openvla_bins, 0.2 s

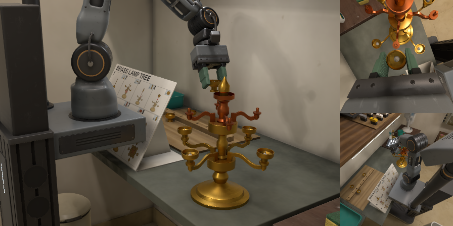R 125 -86 1177, 14 95 -26, -95 6 -30, 40. Base. Camera 533, 1 -96 -28

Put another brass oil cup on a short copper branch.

129 132 124 128 129 128 3 128 128 128
